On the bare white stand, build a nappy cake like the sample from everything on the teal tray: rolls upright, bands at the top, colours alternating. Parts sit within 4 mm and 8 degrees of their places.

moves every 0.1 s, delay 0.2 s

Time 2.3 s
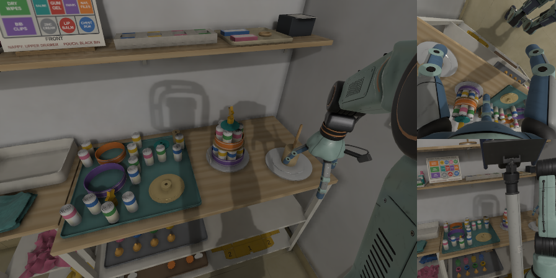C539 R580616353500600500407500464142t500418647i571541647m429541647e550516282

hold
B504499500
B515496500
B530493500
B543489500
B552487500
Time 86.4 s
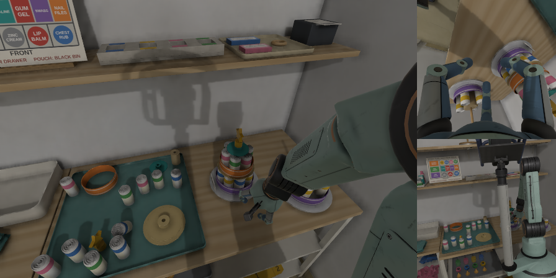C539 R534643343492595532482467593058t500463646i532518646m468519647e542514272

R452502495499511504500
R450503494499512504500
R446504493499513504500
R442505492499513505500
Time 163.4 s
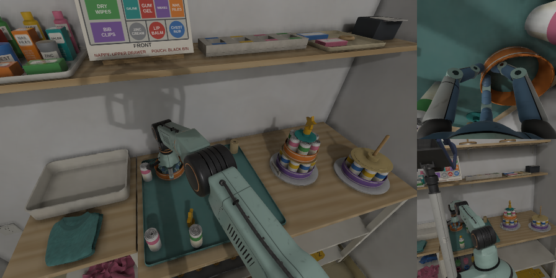C539 R458674403500600500475500597011t500488647i512507647m487508647e500587331

Rt500500499i494496499m505496499
Ri494496499m506496499
Rt500503499i497497499m504497499
Rt500508497i493495495m506495496
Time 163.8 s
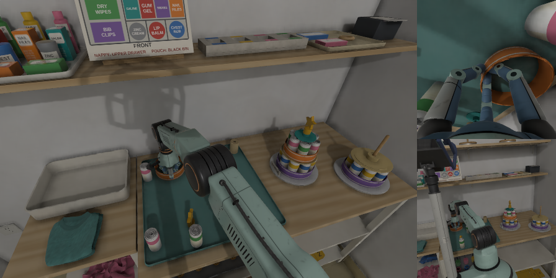C539 R458674403500600500475500597004t500489648i507505648m492506647e500587331

Rt500513493i487492490m512492491
Rt500516491i483490487m516490488
Ri484490488
R500497500
R500494500
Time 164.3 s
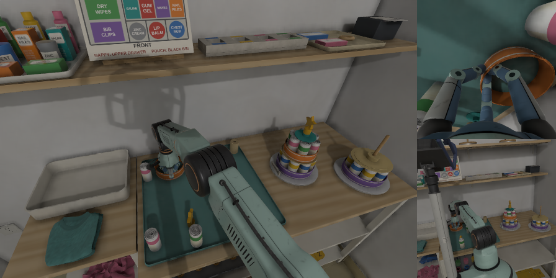C539 R458674403500600500475500597000t500491647i505504646m494504646e500587331

R501488500
R504481499
R511474498
R519468496
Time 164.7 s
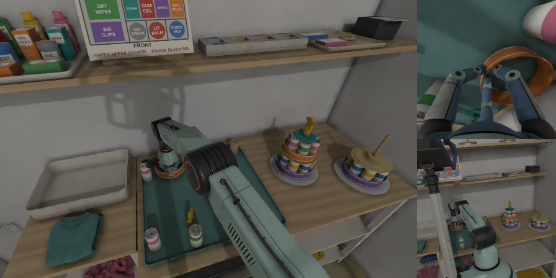C539 R458669403500600500475500597000t500491647i505504646m494504646e501584331

R529465493
R539465491501500500500
R547467490
R551467488
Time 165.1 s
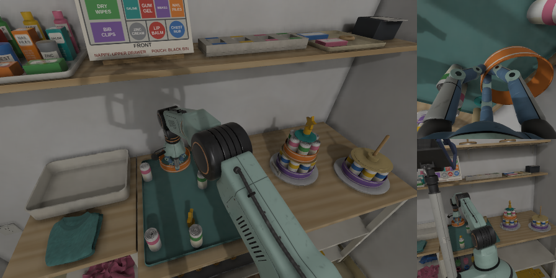C539 R471655400500600501475499597000t500491647i505504646m494504646e509564327

R554468488500501500500
R554469488501501500500
R555468488
R554468488500500500500
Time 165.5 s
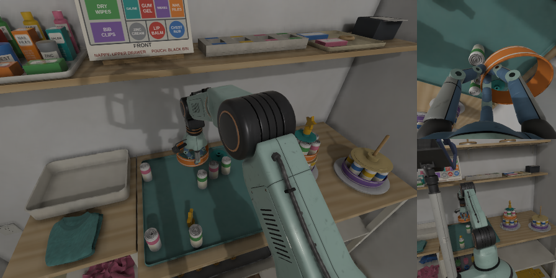C539 R494641395499600502475497597000t500491647i505504646m494504646e522544318

R554469488
R555468488501501499500
R555468488
R555468488
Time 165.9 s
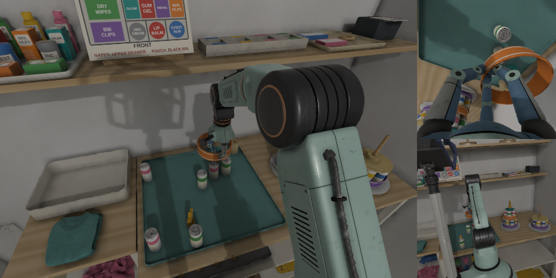C539 R517627389499600504476496597000t500491647i505504646m494504646e534531308

R555468488500500500500
R555469489501500500500
R555469488
R554469488500501500500
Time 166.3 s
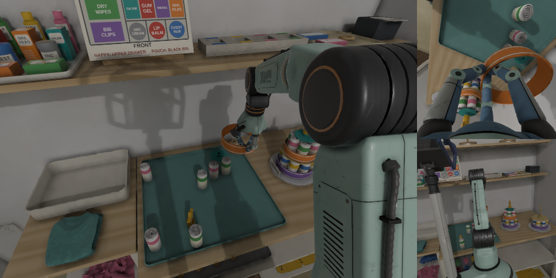C539 R541613384498600505476494597000t500491647i505504646m494504646e543524298

R553469489501501500500
R551470489
R546473490
R538478492
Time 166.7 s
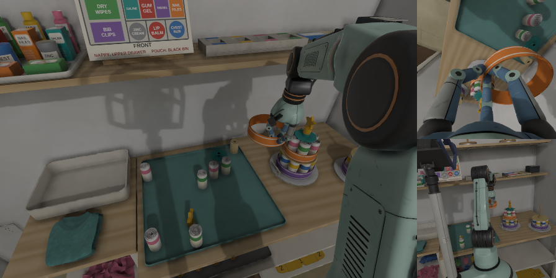C539 R564600378497600507477493597000t500491647i505504646m494504646e549520291

R529484494500501499500
R518490496
R510495498
hold
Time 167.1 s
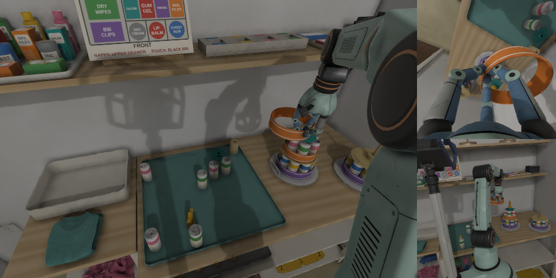C539 R577592375498600507478493597000t500491647i505504646m494504646e552519289

hold
hold
hold
R500499500
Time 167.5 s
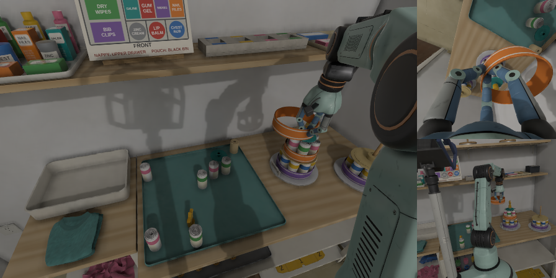C539 R578592375498600507478493597000t500491647i505504646m494504646e552519289

B500498500
R500500500 B500494500
B499490500
B498487500
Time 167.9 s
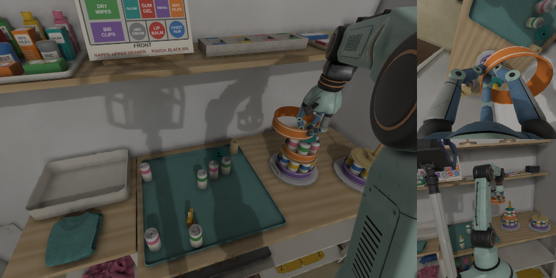C539 R578592375498600507478493597000t500491647i505504646m494504646e552519289

B498484500
B498480500
B498476500
B498473500
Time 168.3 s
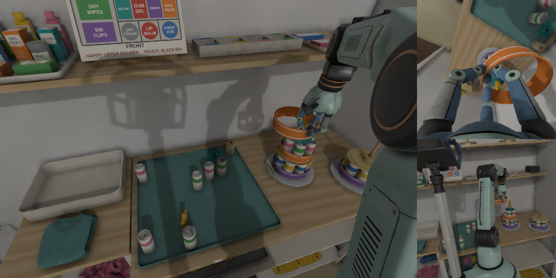C539 R578592375498600507478493597000t500491647i505504646m494504646e552519289

B498471500
B498469500
B497466500
B497464500
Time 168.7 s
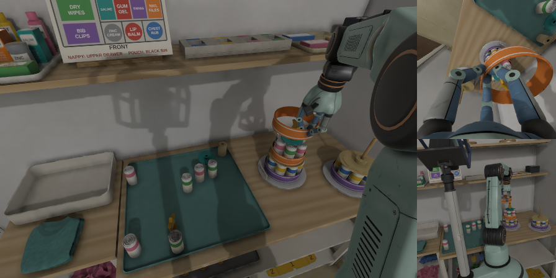C539 R578592375498600507478493597000t500491647i505504646m494504646e552519289

B496463500
B496462500
B497462500
B497461500
